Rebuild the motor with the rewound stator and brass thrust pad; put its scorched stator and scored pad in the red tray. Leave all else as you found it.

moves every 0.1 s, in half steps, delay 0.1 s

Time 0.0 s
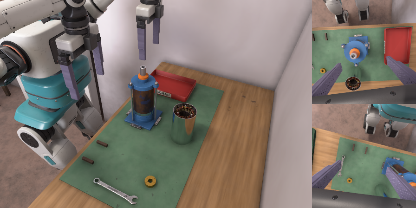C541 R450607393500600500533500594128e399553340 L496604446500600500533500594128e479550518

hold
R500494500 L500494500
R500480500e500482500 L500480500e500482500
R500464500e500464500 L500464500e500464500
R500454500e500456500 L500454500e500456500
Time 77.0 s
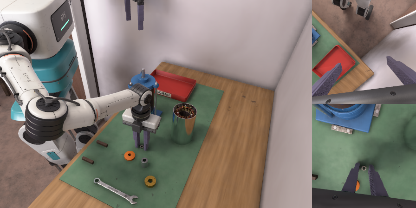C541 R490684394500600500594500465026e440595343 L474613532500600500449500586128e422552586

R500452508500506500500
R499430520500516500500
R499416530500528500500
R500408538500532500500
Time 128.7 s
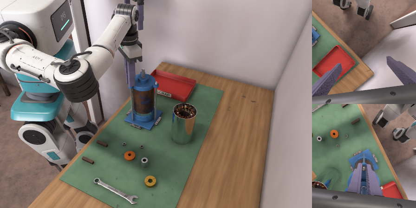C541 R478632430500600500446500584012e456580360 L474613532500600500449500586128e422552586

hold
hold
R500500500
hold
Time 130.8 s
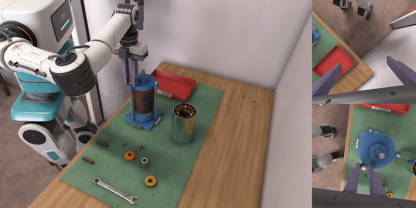C541 R479632430500600500587500451022e455575359 L474613532500600500449500586128e422552586

R500500500500606500500
R500500500500606500500
R500500500500606498500
R500500500500604498500
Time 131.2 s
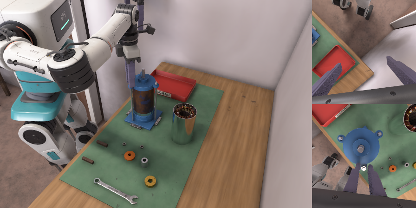C541 R479632430500600500525500403022e455572359 L474613532500600500449500586128e422552586

R500500500500604500500e498486502
R500500500500606500500
R500500500500606500500
R500498500500606500500
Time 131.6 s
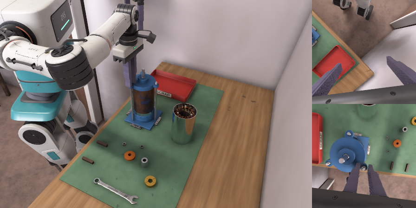C541 R479632430500600500448500415022e454570359 L474613532500600500449500586128e422552586

R500500500500606500500
R500500500500598500500
R500500500500560500500
R500500500500520500500
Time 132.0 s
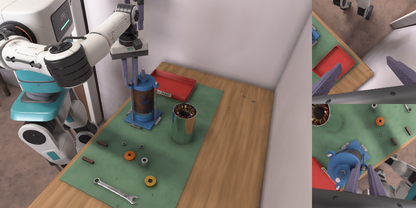C541 R479632430500600500403500477022e454568359 L474613532500600500449500586128e422552586

hold
R500500500500500500478
hold
hold
hold
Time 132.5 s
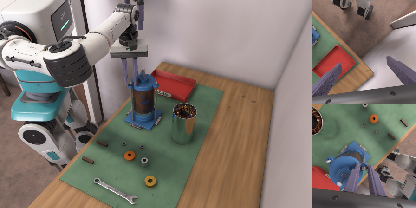C541 R479632430500600500401500486022e454568359 L474613532500600500449500586128e422552586

hold
hold
R500500500500492500500
R500500500500454500500e500498500
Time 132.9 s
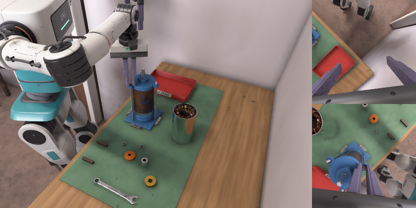C541 R478632430500600500401500486012e454568359 L474613532500600500449500586128e422552586

R500500500500412500500
R500500500500394500500
R500500500500390500500
R500500500500390500500
